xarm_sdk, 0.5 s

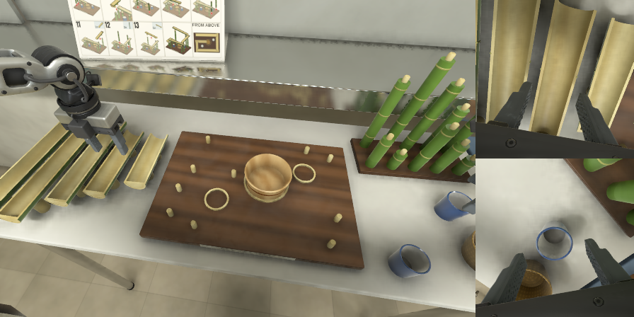R 424 -444 90, 0 0 -100, 86 -50 0, 76. L 442 368 85, 0 0 -100, -1 -100 0, 58. Base. Head 8 52. Camera 115 10 512, 62 8 -78, 14 -99 0
right.set_servo_cartesian([423.7, -443.8, 89.6, 179.9, -0.1, 59.8])
right.set_gripper_position(586)
left.set_servo_cartesian([442.1, 367.9, 85.4, -179.9, 0.1, -0.4])
left.set_gripper_position(448)
base.move(0.0, 0.0, 0.0)
head.move(7.8, 51.5)

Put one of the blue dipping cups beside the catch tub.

right.set_servo_cartesian([422.6, -443.8, 73.6, 179.8, 0.0, 59.3])
left.set_servo_cartesian([442.1, 368.0, 85.5, -179.8, 0.1, -0.4])
head.move(7.7, 51.4)
